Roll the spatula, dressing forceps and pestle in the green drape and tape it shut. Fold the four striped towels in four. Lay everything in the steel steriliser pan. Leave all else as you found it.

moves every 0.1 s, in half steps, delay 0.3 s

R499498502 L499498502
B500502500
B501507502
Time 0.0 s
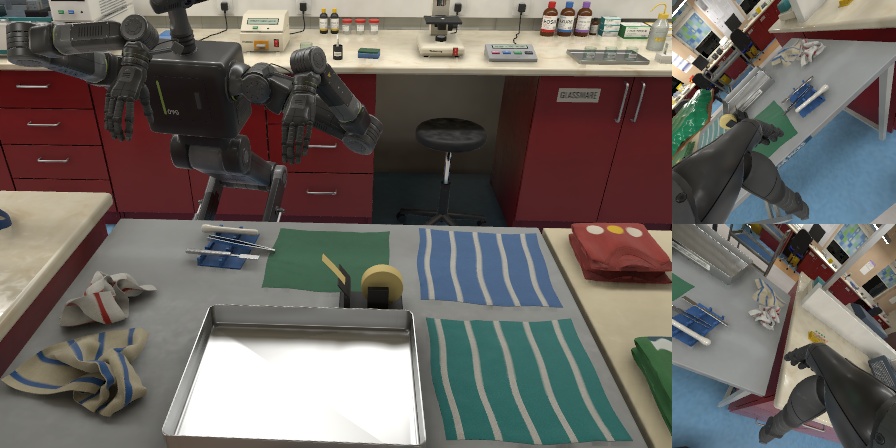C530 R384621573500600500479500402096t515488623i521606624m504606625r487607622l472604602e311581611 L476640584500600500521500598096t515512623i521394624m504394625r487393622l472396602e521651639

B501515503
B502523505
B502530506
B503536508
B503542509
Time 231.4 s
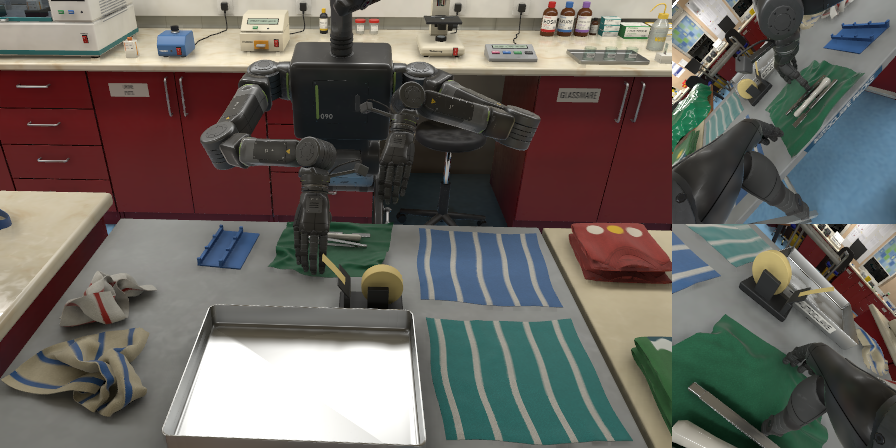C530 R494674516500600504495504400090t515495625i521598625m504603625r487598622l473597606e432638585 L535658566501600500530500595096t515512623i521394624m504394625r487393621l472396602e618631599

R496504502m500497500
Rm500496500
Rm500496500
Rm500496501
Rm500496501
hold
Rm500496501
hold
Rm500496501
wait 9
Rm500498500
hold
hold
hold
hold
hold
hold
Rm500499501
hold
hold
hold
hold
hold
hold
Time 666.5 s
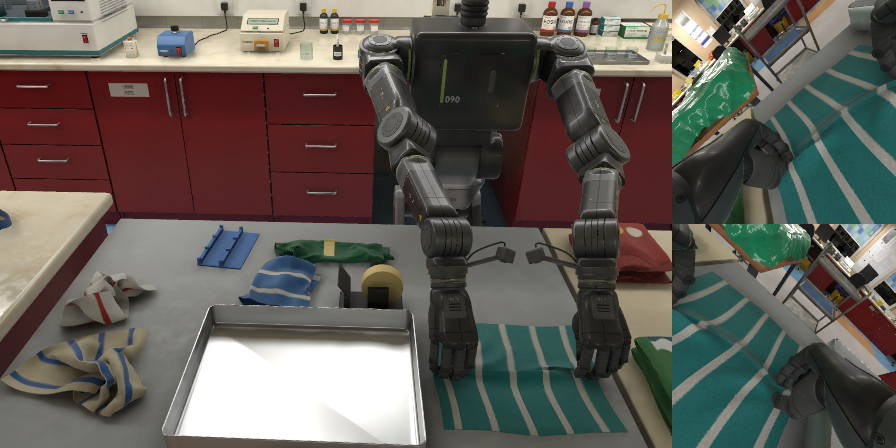C530 R555675429500600500505500400011t515532625i521558626m504558625r487559622l472560610e539609529 L607675429500600499507501600000t515449618i522445624m504447623r488447622l472445609e639618526

Rt500506500i500493499m500495500r500494500l500494500 Lt500498501i500505500m500504500
Rt500507499m500494499r500494500 Lt501497501i500506499m500505500
Ri500496499m500497499l501497499 Lt501496500i500507498
Rt501513496i499492497m500497498 Lt501491496i499508497m500503498
Rt503527489i498484493m501493496 Lt503476489i498515494m501507496
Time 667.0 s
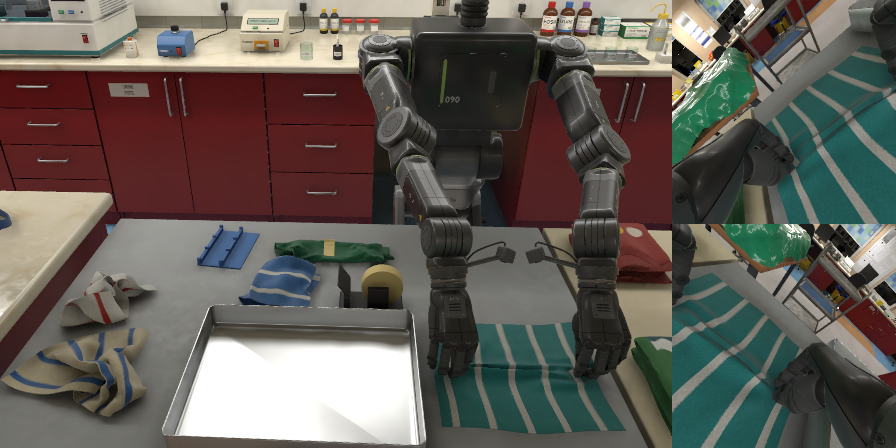C530 R555674429500600500505500400001t515535626i522551626m504551626r487550622l472551610e539609529 L607675429500600498507502600000t514457625i521447626m504449626r488453622l472451609e639618526

Rt505538480i497478489m501490494 Lt505461480i497523489m501512494
Rt506539479i499476488m501489494 Lt506461480i496524488
Lm500512494
R499502506
hold
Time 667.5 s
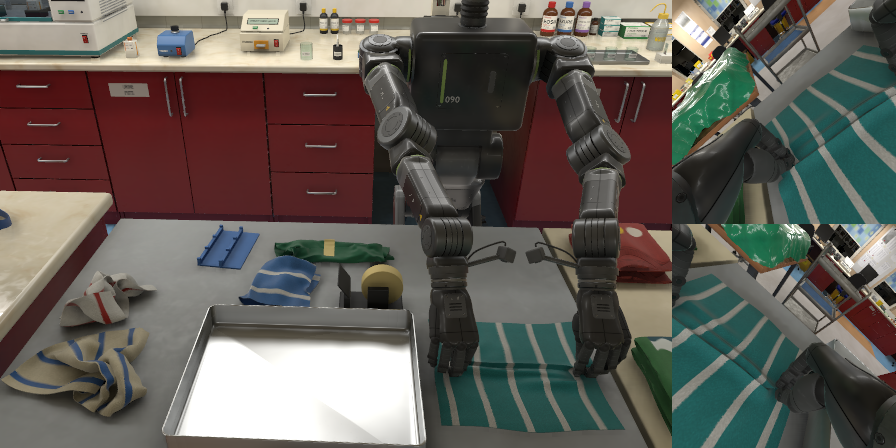C530 R555674429500600500505500400000t513539625i520551626m505551625r487547622l473549609e539609529 L607675429500600499507501600000t514452624i522449626m505451626r488453622l472452609e639618526

Lt505465480
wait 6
R499504506
hold
hold
L500504504
hold
hold
R498502508e472530505 L501504510
R497502517e442560513 L502504517
R498504531e425574522 L500504528
R497504542 L500504537
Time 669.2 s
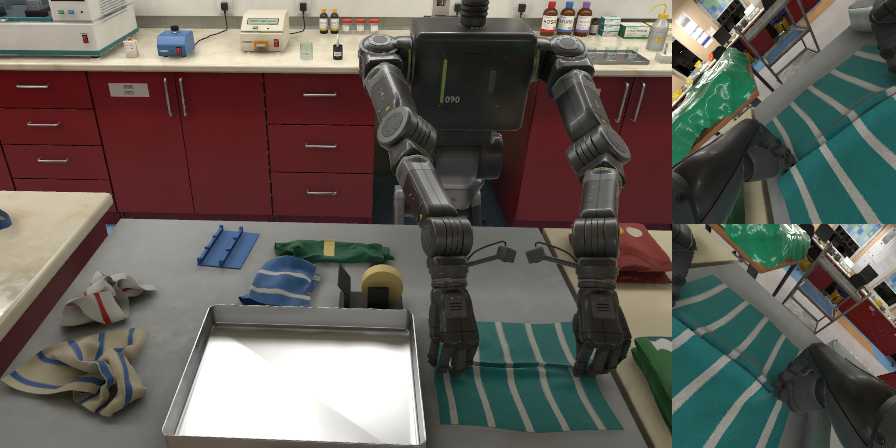C530 R555674429500600500505500400000t513539624i521550626m506551626r487547622l473549609e539609529 L607675429500600498507502600000t515452624i523449626m506451626r488453622l472452609e639618526

R499504550 L501504547
R500504556 L504504553
R501504558 L502504557
R498504559 L502504557
R498504559 L502504557
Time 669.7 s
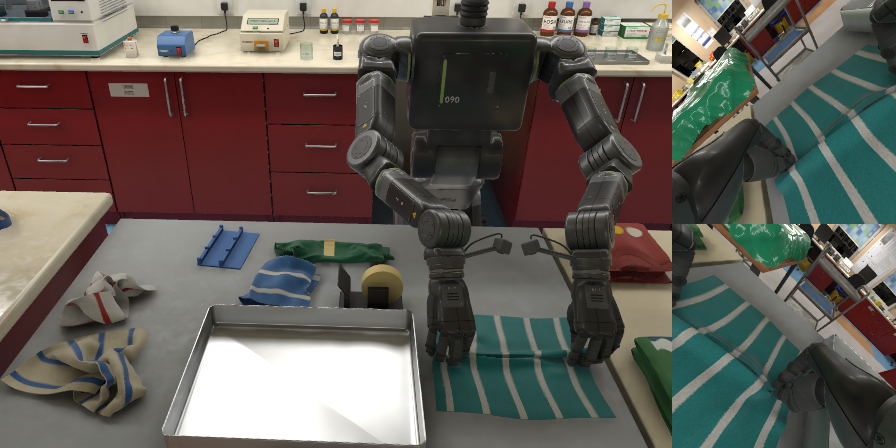C530 R555674437500600499505499400000t513540624i521550626m506551626r487547622l473549609e524624533 L607675436500600498507502600000t515452624i523449626m506451626r488453622l472452609e648624529

R498504559 L502504557
R501504558 L501504558
R499504557 L502504557
R499504557 L500504556e532514521
R499504557 L500504556e532512521
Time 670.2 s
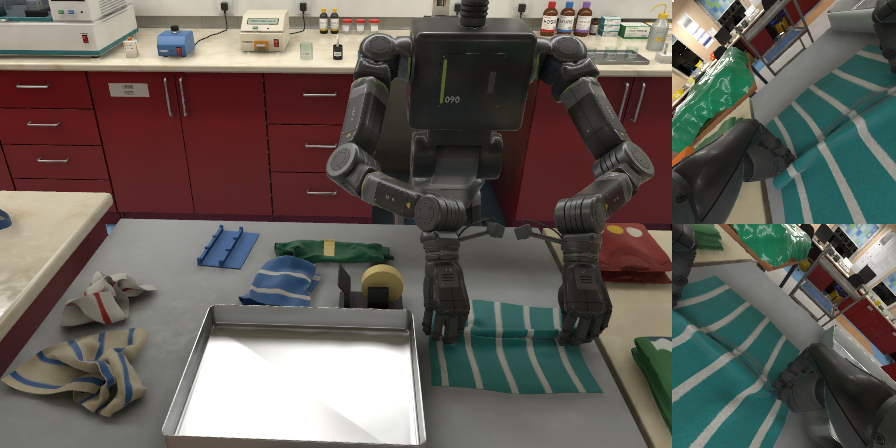C530 R555674450500600499505499400000t513540624i521550626m506551626r487547622l473549609e512634541 L608675449500600498507502600000t515452624i523449626m506451626r488453622l472452609e659631535

R499504557 L500504556
R499504557 L502504557
R499504557e472514525 L502504557
R499504557 L502504557
R501504558 L500504556
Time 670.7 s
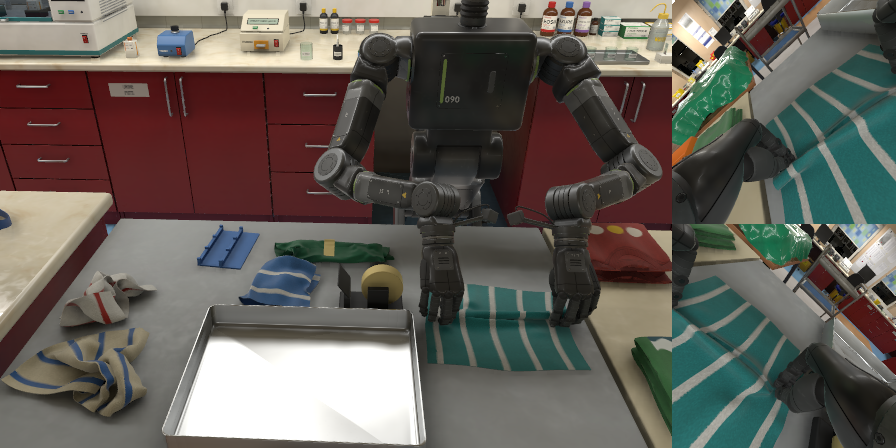C530 R555674463500600499505499400000t513540624i521550626m506551626r487547622l473549609e505640548 L608675462500600498507502600000t515452624i523449626m506451626r488453622l472452609e667635540

R499504557 L501504554
R501504551 L502504549
R498504543 L501504542
R500504532 L500504532
R499504525 L499504525
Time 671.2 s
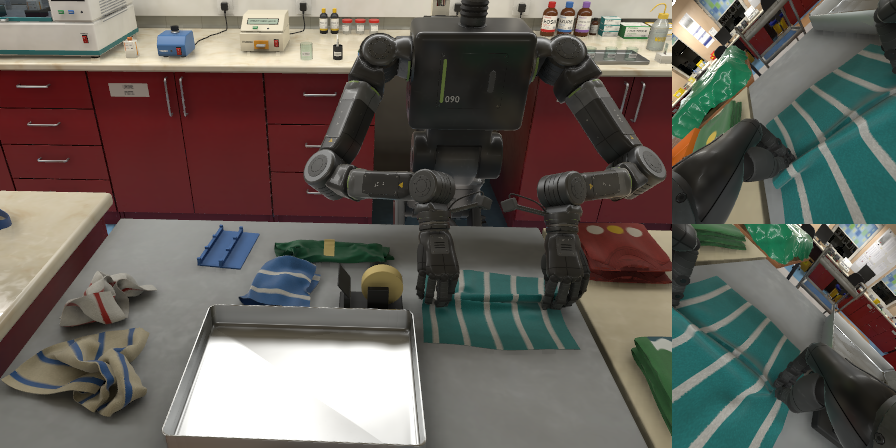C530 R555674476500600499505499400000t513540624i521550626m506551626r487547622l473549609e499644554 L608675474500600498507502600000t515452624i523449626m506451626r488453622l472452609e673638546

L500504516
hold
R500504504
hold
hold
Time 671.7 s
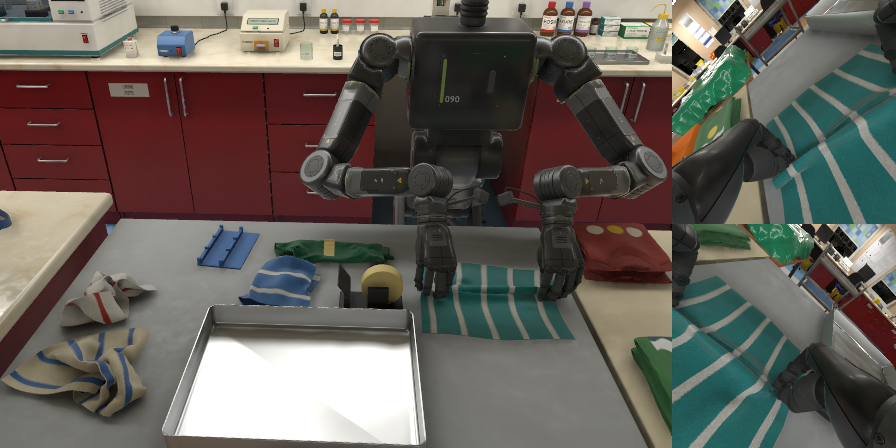C530 R555674482500600500505500400000t513540624i521550626m506551626r487547622l473549609e496645557 L608675480500600498507502600000t515452624i523449626m506451626r488453622l472452609e675640549

R498500503t506534482i498480490m499490494l500501501 L501500503t505468483i496522490m499511494r500499500l500499500
R498498503t504522491i499489495m499495497r500503500l499503501 L501498503t503482491i497514494m499507496l500498500
R498496503t502502498i500504499m499505499r500508500l499507500 L501496503t500503499i498501498m498497499r500492500l500494500
R499494502t502499500i500505500m500504500l500506500 L499494502t499504500i499502499m498498500r500497500l500497500
R499492502t502492501i499510500m500509500r500510500l500507500 L500492500t500509500i498497499m499492500r500493500l500494500
R501490503t502494501i499506500m500505500r500504500l500505500 L499490502t500506501i499499500m499496501r500498500
R501490503t501492500i500507500m500507500r500507500l500506500 L499490502500502500500t500510501i499493500m499492500r500493500l500492500
R500488500500502500500t500498500i500502500m500502500r500503500l500505500 L499488502t500504500i500497500m500498500r500497500l500497500
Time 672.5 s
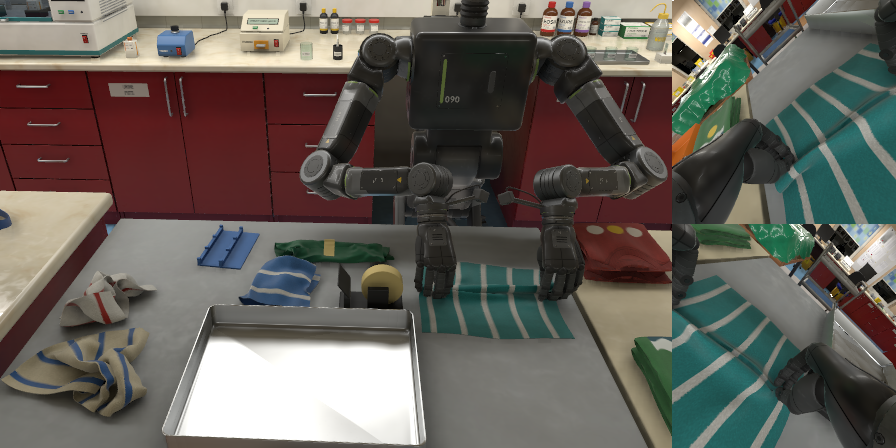C530 R555674482500600500505500400000t514540624i521554625m504555625r487555622l472555609e496645557 L608674480500600499507501600000t515455624i522447626m505450625r488448622l472447609e675640548

R500486500t500493500i500506500m500506500r500508500l500508500 L500486500t500507500i500493500m500493500r500493500l500493500
R500484500t500497500i500502500m500502500r500503500l500505500 L502484501500502500500t500502500i500499500m500498500r500498500l500498500
R501484503500502500500t500492500i500507500m500507500r500507500l500508500 L501482503t500506500i500494500m500494500r500494500l500493500
R501484503t500498500i500502500m500502500r500502500l500503500 L501482503502502501500t500502500i500498500m500498500r500498500l500498500
R501482503502502501500t500493500i500507500m500507500r500507500l500507500 L499484502t500507500i500493500m500493500r500493500l500493500e503488490
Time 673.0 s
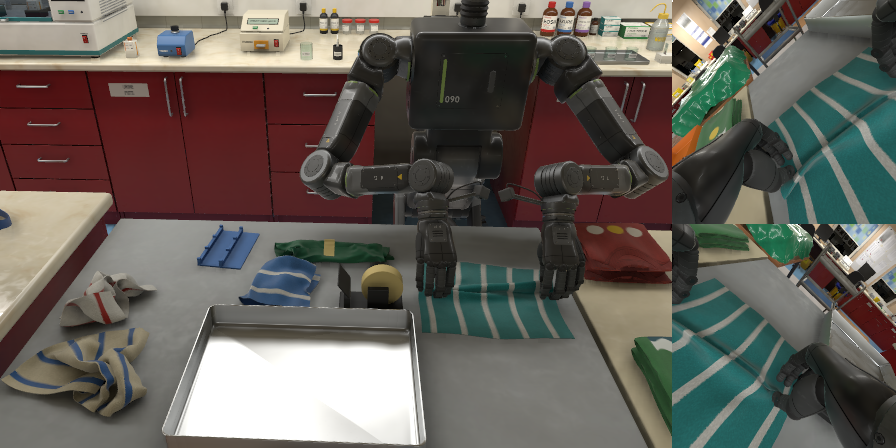C530 R555672482500600500504500400016t515531624i521562625m504563625r487563622l472564609e496645557 L608672480500600499508501600008t515465624i521441626m504442625r488441622l472439609e676639548

R499482502t500498500i500502500m500502500r500502500l500502500 L500484500501502498500t500502500i500498500m500498500r500498500l500499500
R499484502t500493500i500507500m500507500r500507500l501507500 L499486502t501507500i500494500m500494500r500494500l501494500
R499488502500502500500t500498500i500502500m500502500r500502500l501502500 L499486502500502500500t501502500i500499500m500499500r500499500l501498500
R499490502t500493500i500507500m500507500r500507500l500507500 L499490502t500507500i500494500m500494500r500494500l500493500
R500492500t500494500i500506500m500506500 L499492502t500510500i500490500m500490500r500489500l500490500
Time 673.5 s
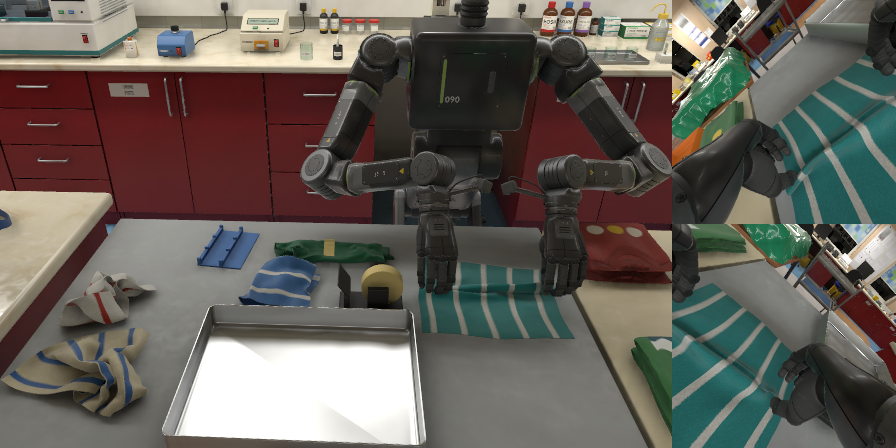C530 R555668482500600501503501400032t515524624i521570625m504570625r487571622l472573610e497644555 L608669480500600500509500600022t514472624i521434626m504434625r488434622l472432609e676637546

R500494500 L499494502t500510500i500490500m500490500l500490500
hold
hold
hold
hold
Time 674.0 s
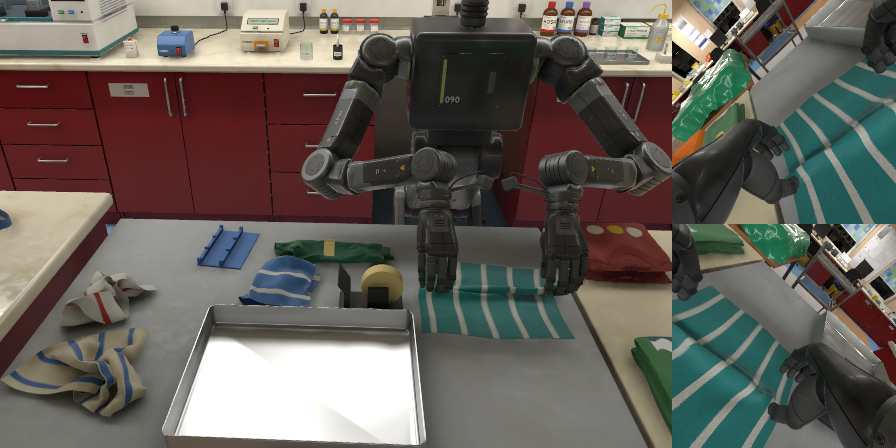C530 R555666482500600501502501400048t515516624i521578625m504579625r487578622l472580610e497643554 L608667480500600500510500599044t515482624i521424626m504424625r487423622l472421610e677636546

hold
hold
R502498501
L500500500
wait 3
R498500503 L499498502500502500500
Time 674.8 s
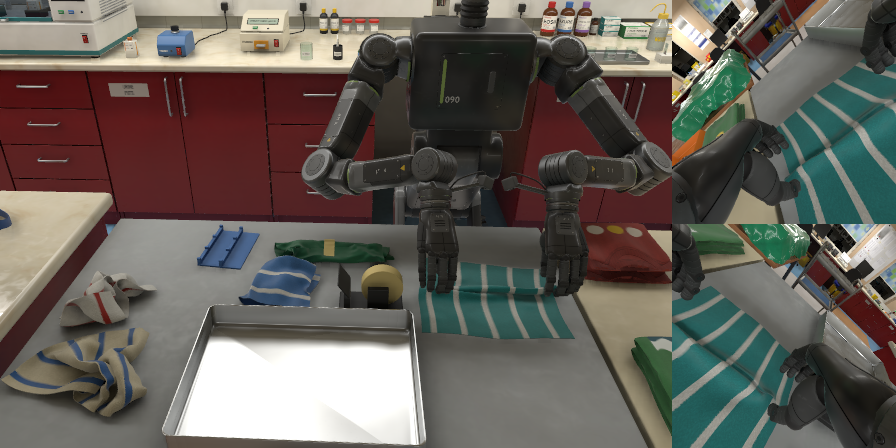C530 R555666482500600501502501400049t515515624i521579625m504579625r487579622l472581610e497643554 L608667480500600500510500599048t515485624i521422626m504422625r487421622l473419610e676636546

R498502508500502500500 L500500500500504500500
R497506512500504500500 L500502500500504500500
R497508517500506500500 L501504498500506500500
R495512516500508500500 L501508498500508500500
R495514516500510500500 L501512498498508499500
R498516511 L500516500497506501500
R499518506500504500500 L499516502500506500500
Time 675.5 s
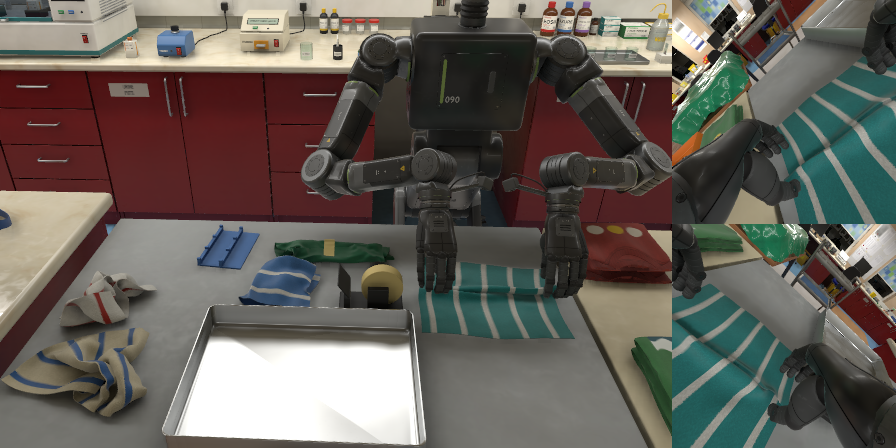C530 R555667484500600501500501400049t515515624i521579625m504579625r487579622l472581610e497644555 L608667480500600500513500599048t515485624i521422626m504422625r487421622l473419610e677636546

R499518502 L499516502
R499516502e497500505 L499514502
R501512503e496498502 L499512502
R501508503 L502508501
R499504502
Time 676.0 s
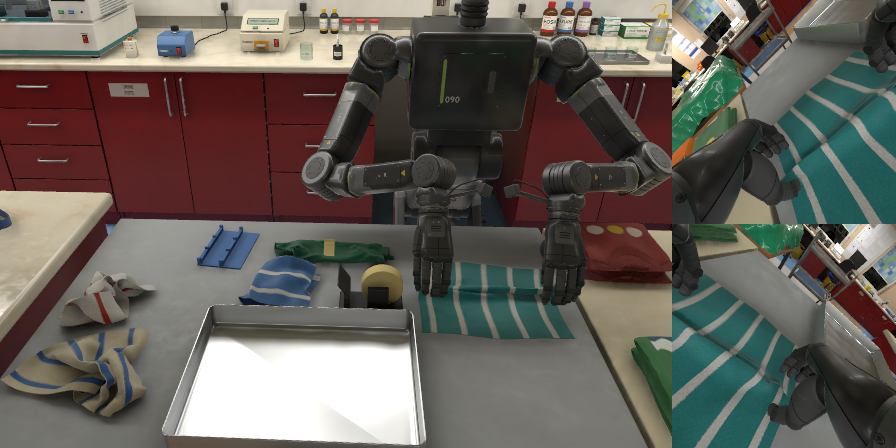C530 R554672486500600501494501400049t515515624i521579625m504579625r487579622l472581610e497646558 L608671479500600500519500598048t515485624i521422626m504422625r487421622l473419610e678637547

hold
L499498502
hold
hold
R499500502 L499500502
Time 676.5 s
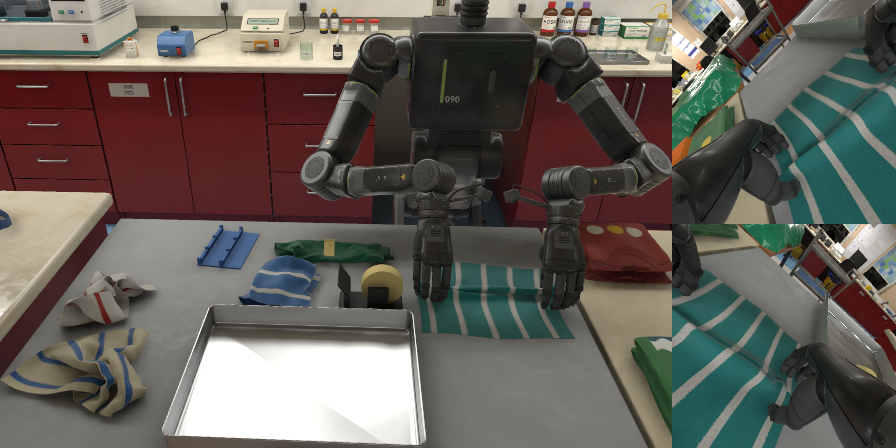C530 R555674486500600501495501400049t515515624i521579625m504579625r487579622l472581610e497646558 L608674479500600500519500598048t515485624i521422626m504422625r487421622l473419610e678637548

R501502503 L499502502
R501506503 L499506502
R501506503 L499506502
R499508502 L499506502
R499510502 L501508503
Rm500500501 L501508503500500500500i500499500m500499500
R499508502
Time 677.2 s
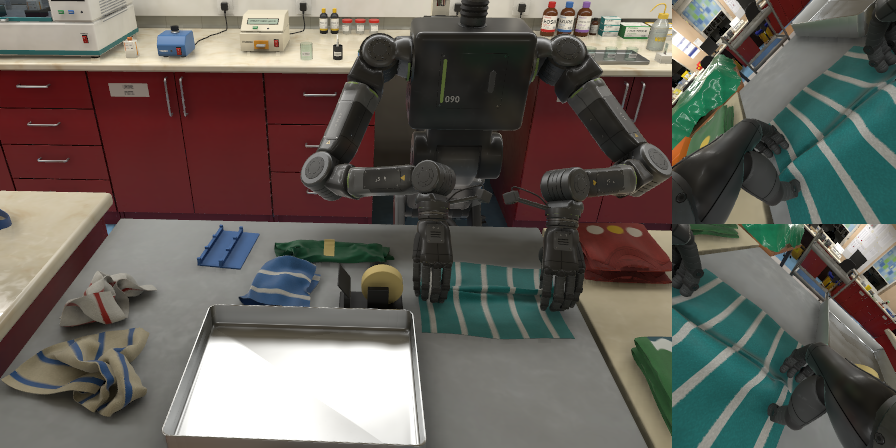C530 R555675486500600501494501400049t515515624i521579625m504579625r487579622l472581610e497647559 L608675479500600500519500598048t515485624i521422626m504422625r487421622l473419610e677638548

Lm501499500
Ri501500500
hold
L499506502t500501500i499499499
hold
Ri500501500m499501501
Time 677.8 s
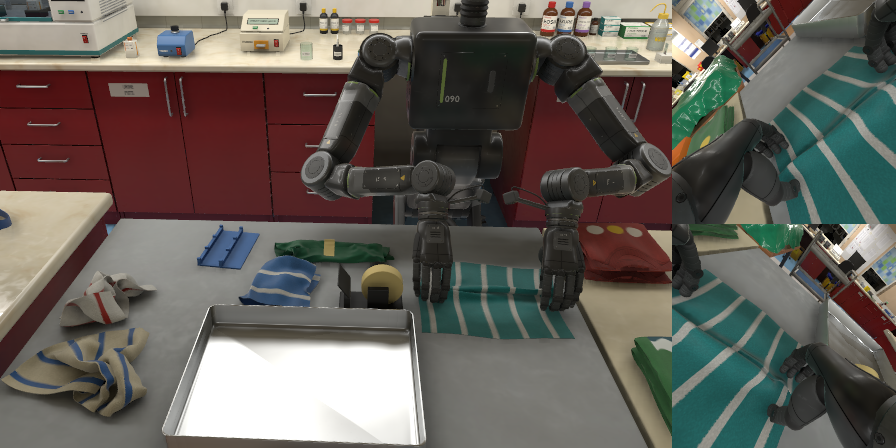C530 R555675485500600500494500400049t515514624i521578625m504578625r487579622l472581610e497647559 L608675479500600499519501598049t515485624i521421625m505421625r487421622l473419610e677638548

Li500500501
Ri500501501 Lt501501501m499499501
Ri500501501m500502502
Li501501500
Rm500502501
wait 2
Rm500503501 L502506501503500499500t502501500
Rt500502500i500498499m500499500r501498500l500499500 Lt501499500i500502500m500502500r500502500l500501500
R499508502t500506500i500496500r501494500l500494500 Lt501494499i500504500r500506500l500506500
Rt501513498i500493499m500496499r500494500 L501508503t501485497i499508499m500504499
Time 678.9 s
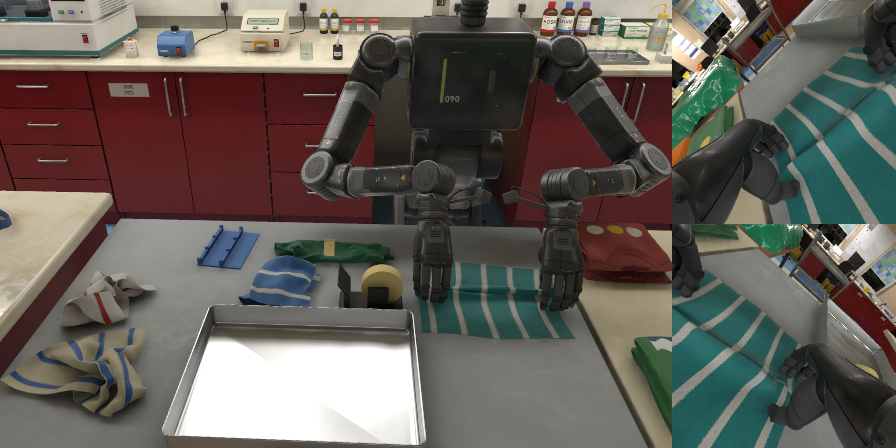C530 R555675485500600500495500400049t515515624i521579626m504578625r487579622l472581610e497647559 L608675479500600499519501598049t514485625i521422626m504421625r487421622l473419610e677638548

Rt501519497i500490499m500495499l500495500 L501508503t501479496i499511498m500506499r500505500l500505500
R500508504t501517496i500489498m500493499r500496500l500496500 Lt501482496i500511498m500507499r500504500l500504500
Rt501513497i500490498m500494499r500495500l500495500 Li500508499m500506500r500505500l500505500
Rt499490503i500502501m500500501r500499500l501500500 Lt500497500m500504500r500506500l500506500
Rm500501502 L501506503t499502502m500503501r500505500l500506500
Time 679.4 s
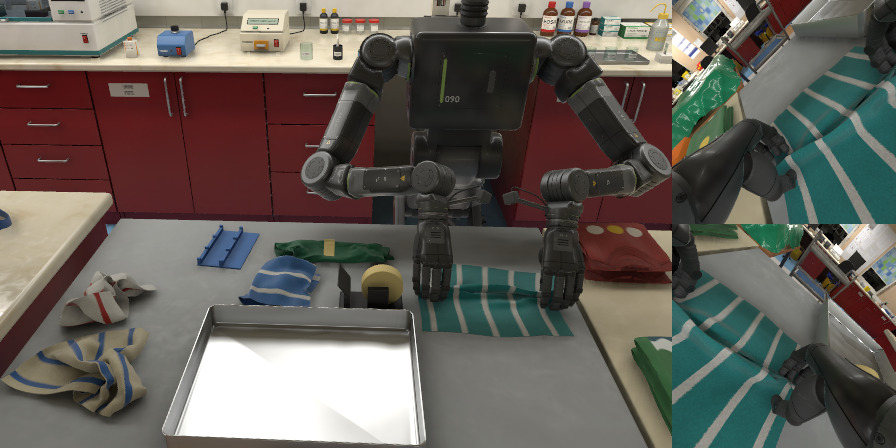C530 R555675485500600500494500400027t516530622i521571625m504574624r487572622l472574610e497647559 L608675479500600500519500598024t516468622i520431624m504427624r487427622l472425610e677638548

R500506504t499491503i500504502m500501502r500499500l500499500 Lr500504500
Rt500499501m500501501r500496500l500495500 Lt500500501i500502500m500502500r500503500l500503500
Rt501509498i500496499m500499499r500495500 L501508503t500501501i500501501m500501501r500503500l500503500
Rt501516496i500492498m500497499l500496500 Lt500503501r500503500
Rt501516495i500492498m500496499 Lt500502501i500501501m500501501r500503500l500503500
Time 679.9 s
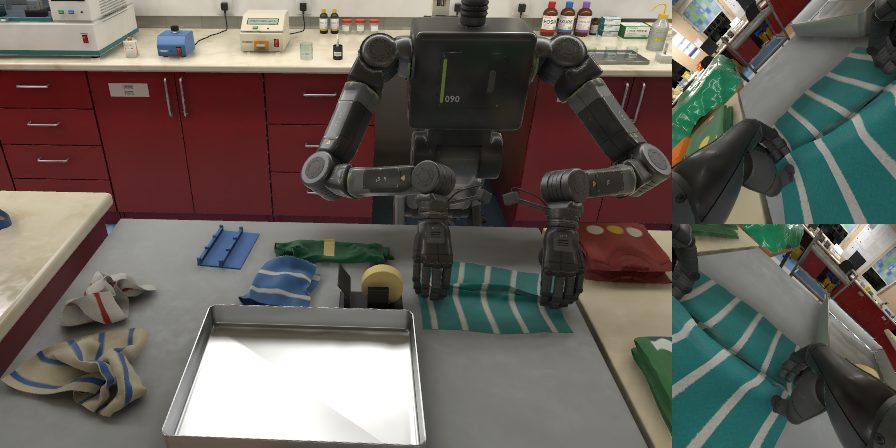C530 R555675485500600500494500400027t515527624i521568625m504570625r487569622l472572610e497647559 L608675479500600499519501598014t516464622i521436624m504433624r487435622l472433610e677638548

R499508502500500500500t502519493i500490497m500494499r500499500 Lt500499499i500502500m500502500
Rt503520492i500488497m500494499r500498500l500498499 Lt500496499i500502500m500502500r500502500
Rt503522490i499485496m500494499 Lt501489496i500506498m500504499l500501500
Rt503518491i499487496m500494499r500497500l500497500 Lt502482493i500510497m500506499
Rt503519490i499485495m500494498r500497500l500497500 Lt503475488i500514495m500508498r500501500l500501500
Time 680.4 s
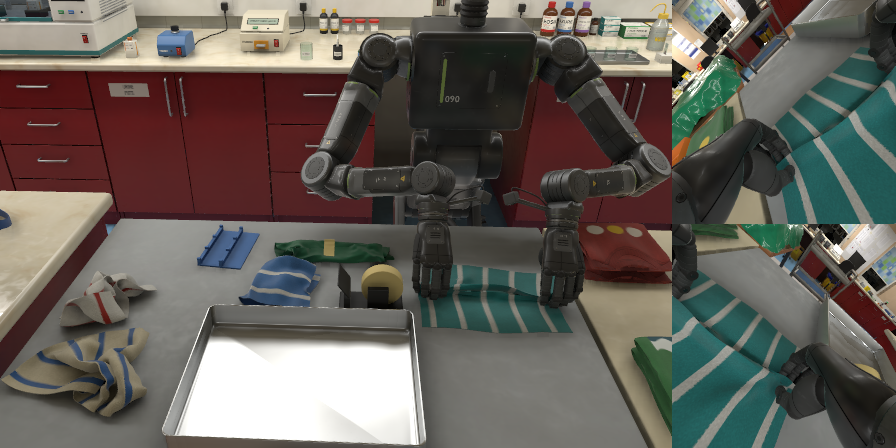C530 R555675485500600500494500400007t515542620i521563623m504564623r487565622l472566610e497647559 L608675479500600499519501598012t516464622i520439624m504436624r488439622l472437610e677638548

R498508503t504520489m501494498r500496500l500497500 Lt503477489i499514495m501507498r500502500l500502500
Ri500483494m501494498l500497500 Li499515495m501507498
Rt504521489m500494498 Lt503477488i499516494m501508498r500503500l501503500
Ri499483494m500494498r500499500 Lt503476487i500517493m500508497
Ri498483494m500493498r500499500 Lt503475487i500518493m500509497r500503500l500503500
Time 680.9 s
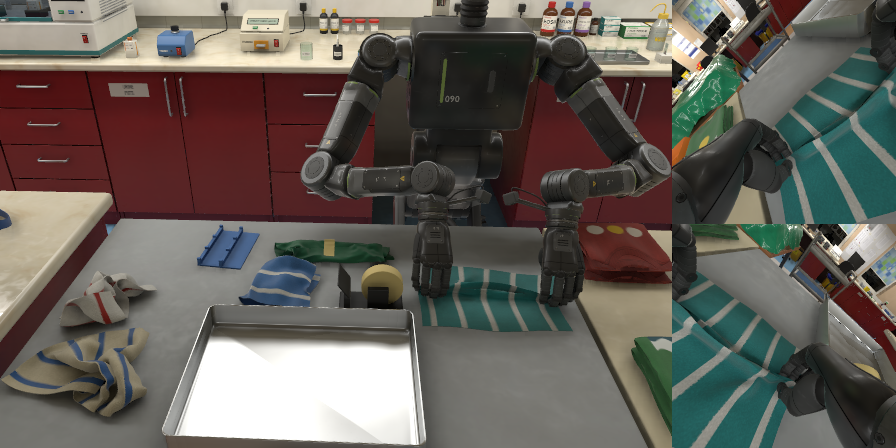C530 R555675486500600500495500400000t515546619i521560624m504561623r487560622l472562609e496647559 L608675479500600500519501598000t516456620i520442624m504440624r488441622l472439610e677638548

Rt503522488i498482493r500498500l500499500 L501508503i499518493
Rm500492497
Rt504523488i499481493l500498500 Lt502474486i497519493m501509497r500501500l500501500
Rr500499500 Ll500501500
Ri498481493 L503508502m501509496r500501500l500502500
Rt504524487m501492497r500499500 Lt504472485i500520492m500509496r500502500
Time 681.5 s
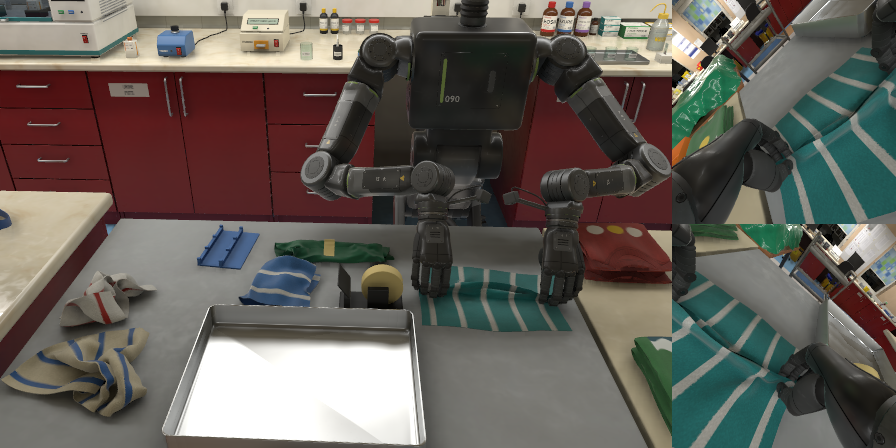C530 R555675486500600499494499400000t516546620i521560624m504560624r487557622l472560609e496647559 L608675479500600499519501598000t517456621i521442624m504442624r488445622l472443610e677638548

Ri497481492r500499500
R499510502i499480492l501499500 Lm500510496
Rt505524487r500499500 Lt504472485i502521491l500501500
Rm500492497
hold
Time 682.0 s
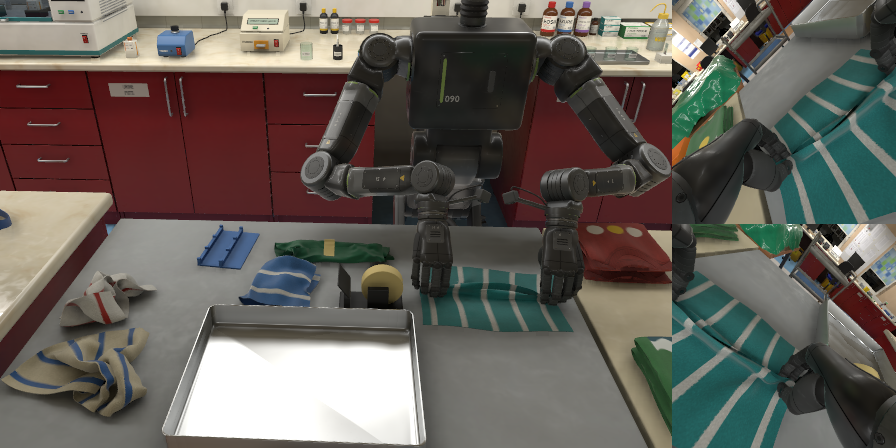C530 R555675486501600499495499400000t514547620i520560625m504559624r487556622l472558609e496647559 L607675479500600499519501598000t516456621i517442625m504443624r488447622l472445610e677638548

Rr500499500l500499500 Lr500501500
Ri496480492m500492496
R501506503t504524486 L502504501
R499500502 L502498501
R497488501m501492497 L503486499
R496478502i500479491 L502474501
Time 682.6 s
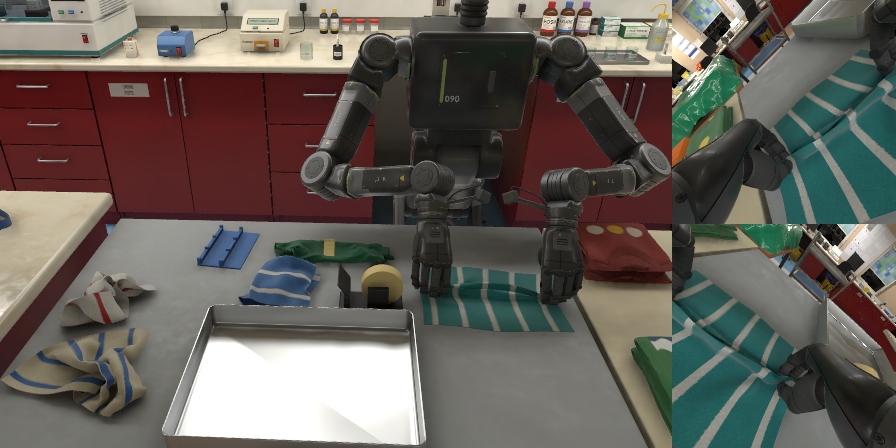C530 R555675486501600499494499400000t515547620i523560625m504559624r487555622l473556609e496647559 L607675479500600499519501598000t516456622i516442625m503444625r488448622l472446610e677638548

R499462502 L501462503500498500500
R498454503500498500500 L500456507500496500500
R499450506500494500500i498479491r500499500 L499452513500494500500
R496452511502492501500 L498454520500492500500t504472484
R496450514502492501500 L497456526500492500500
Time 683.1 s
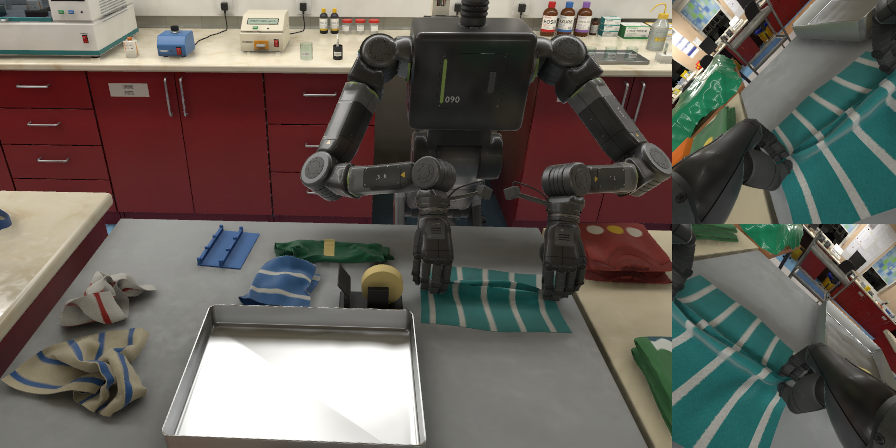C530 R555672486500600501494501400000t515547620i522560625m504558624r487555622l473556609e497646558 L608671479500600500518500598000t516456622i516441625m503444625r488449622l472446610e677637547

R497452517502494501500t505524486 L496458530501492498500
R498456520504494500500 L497458533503494499500
R498460520507496500500 L497460533505494499500
R498460524510498499500 L497460533507496500500
R500460528512500500500 L497460533510498499500
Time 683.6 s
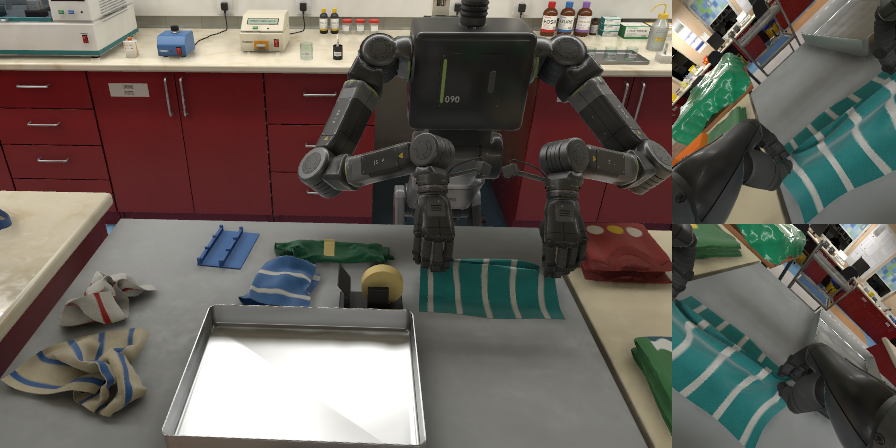C530 R554660488500600501500501400000t515548620i523559625m504558624r487554622l473556609e495642555 L607660484500600500512500599000t516456622i516441625m503444625r488449622l472446610e677635545

R502458533512500500500 L498460536513500498500i503522491
R500460537512500500500e495474481 L500460537514502499500
R500464539512500500500e483466481 L499464538514502499500l501501500e497480485
R499470541514500499500e479460481 L500466539514500499500t501473485i491519492m501509496r500501500e503472483
R501476542514500499500e481464485 L500474539514500499500e509466484
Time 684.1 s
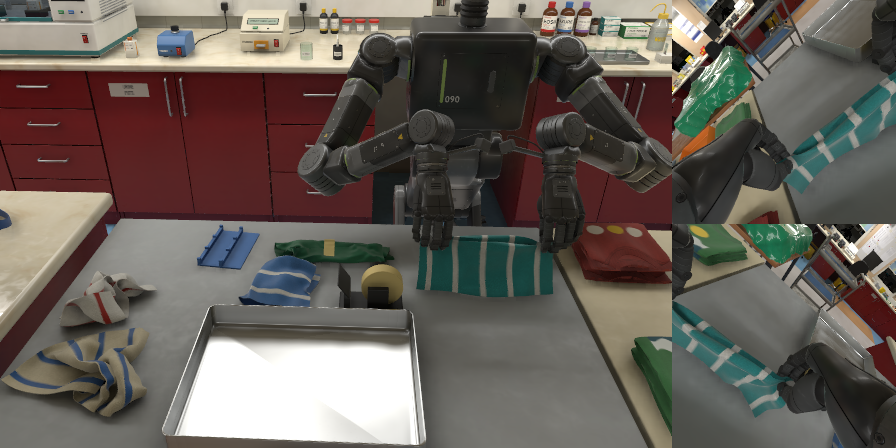C530 R554650494500600509501509400000t515548620i523559625m504558624r487554622l473556609e496639551 L607651492501600507509493599000t518456622i521441626m503444625r488449622l472446610e676632542

R499482541514500499500e481466489 L500478539514500499500l500501500e512464486
R502488540514500499500e483470490 L500486539514500499500t502473485r500501500e513466489
R501494538516500500500e483470493 L502492540516500500500i489518492m501510496l500501500e514468492
R501498538519500499500e485472494 L503498539519500499500t503473485e515470495
R501498538519500499500e485472494 L501498538519500499500i491521491m502511495l500501500e513470494
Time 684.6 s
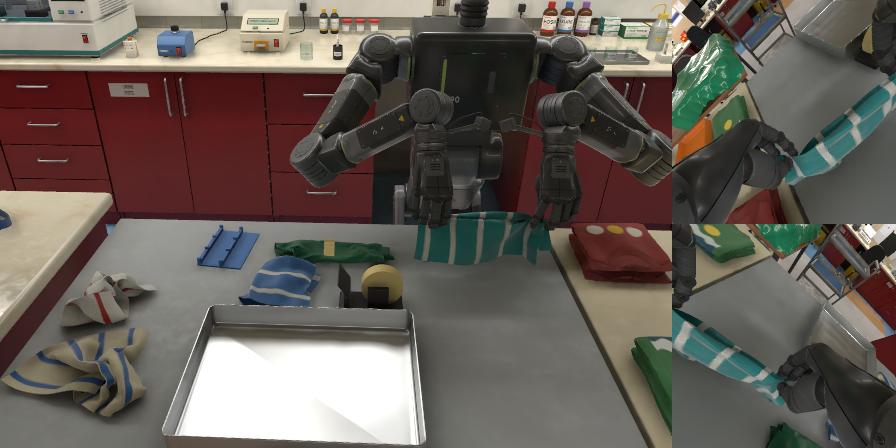C530 R554643504501598520502520402000t515548620i523559625m504558624r487554622l473556609e491631548 L607644502501598519510481598000t517453621i530445625m503445625r488449622l473447610e677625539

R501500538520500498500e484474495 L501500538519500499500t506474485i496523490r500501500e513470494
R503500539520500498500e484474495 L502500540519500499500e514470496
R502500540519500499500e485472498 L502500540521500500500e514470496
R502500540519500499500e485474498 L502502540522500499500e511472497
R502502536517500498500e487478499 L501502538519500499500e510478499
